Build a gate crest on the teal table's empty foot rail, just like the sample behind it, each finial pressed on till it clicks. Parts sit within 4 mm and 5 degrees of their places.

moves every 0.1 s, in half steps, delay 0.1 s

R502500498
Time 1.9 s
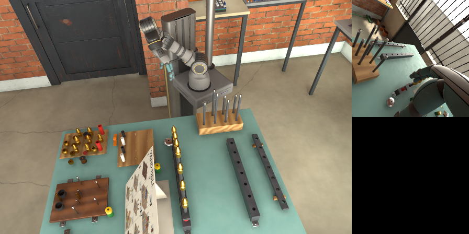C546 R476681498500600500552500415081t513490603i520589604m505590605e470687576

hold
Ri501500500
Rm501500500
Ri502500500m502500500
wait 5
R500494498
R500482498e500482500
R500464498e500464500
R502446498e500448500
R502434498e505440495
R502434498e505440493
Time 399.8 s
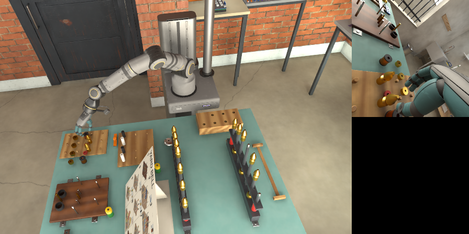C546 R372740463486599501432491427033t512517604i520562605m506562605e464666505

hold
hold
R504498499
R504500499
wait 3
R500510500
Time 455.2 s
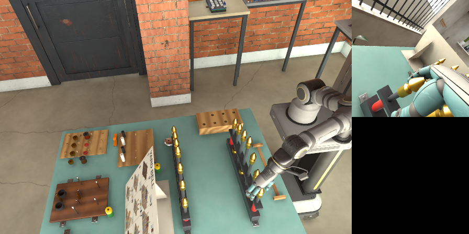C546 R560721368495600496411493455060t513503605i520576606m505575605e648674430

Re469442536
R500496502e469452534
R500482500e476466525
R500460502
R500426502
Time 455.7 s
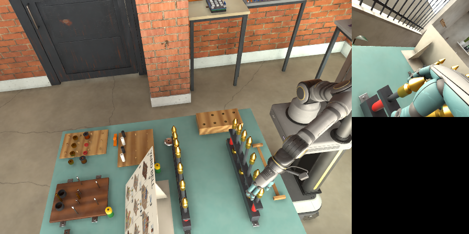C546 R560719368495600496411493455060t513503605i520576606m505575605e643665436

R501400506
R510390517
R525398536
R548424561
R565450582
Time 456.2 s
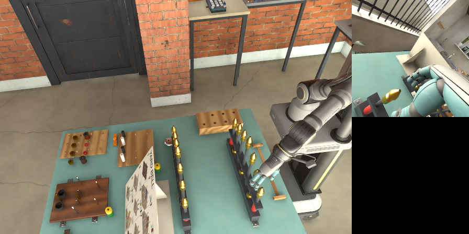C546 R562700371494600495411493455060t513503605i520576606m505575605e645658443

R571482589e562442595
R563506581e545450597
R542526558e525466570
R523532536
R510524516
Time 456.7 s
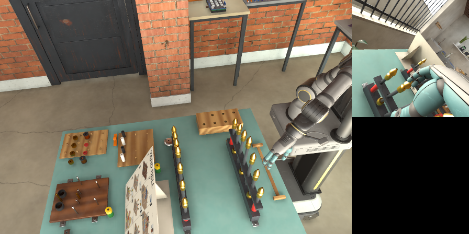C546 R575698386495600495411493455060t513503605i520576606m505575605e654649459

R503512506
hold
R498500502
hold
hold
hold
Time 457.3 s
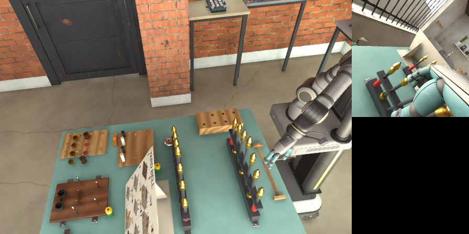C546 R575700387495600496411493456060t513503605i520576606m505575605e655649460

hold
hold
hold
hold
hold
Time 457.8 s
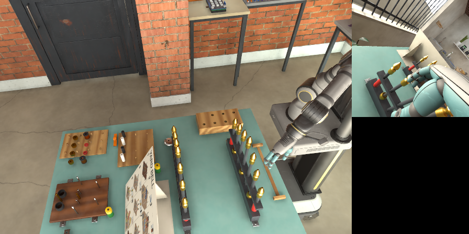C546 R575700387495600496411493455060t513503605i520576606m505575605e655649459

hold
hold
hold
hold
hold
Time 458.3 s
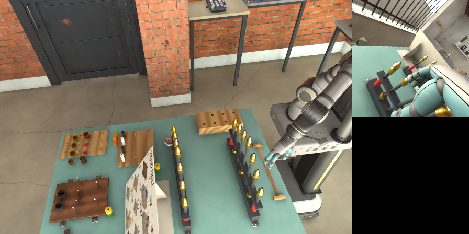C546 R575700387495600496411493455060t513503605i520576606m505575605e655649459

done
